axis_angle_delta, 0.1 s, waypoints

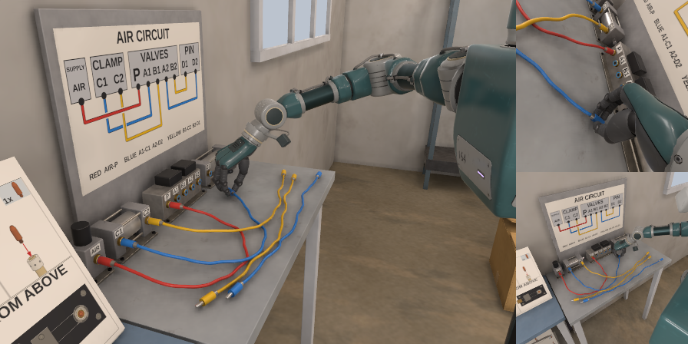R 548 -342 22, 12 -13 -98, 79 61 2, 8, tips 15 36 124, 24 59 125, 6 58 125, -10 40 60, -21 40 54. Base. Camera 356 611 454, 12 -92 -37, -99 -12 0

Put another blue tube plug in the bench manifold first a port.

position: 0.1 0.5 1.1; rotation: -0.38 -0.66 -0.65 0.3; gripper: 0.0; thumb: 0.2 2.0 -0.8; index: -0.2 -1.0 -0.4; middle: 0.0 -0.9 -0.5; ring: 0.0 0.0 -0.1; little: 0.0 0.0 -0.1
base: 0.0 0.0 0.0
